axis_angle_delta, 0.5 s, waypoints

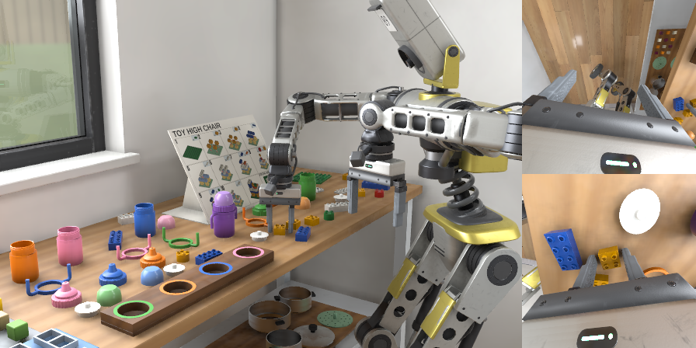R 432 -111 16, -1 0 -100, 96 -28 0, 46. L 311 290 172, 0 0 -100, 50 -87 0, 110. Base. Camera 744 1436 545, -16 -96 -23, -99 17 0

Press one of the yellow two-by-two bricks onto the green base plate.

right position: 0.0 0.0 0.0; rotation: 0.52 -0.44 0.73 0.6; gripper: 0.0
left position: 0.0 0.1 0.0
base: 0.0 0.0 0.0
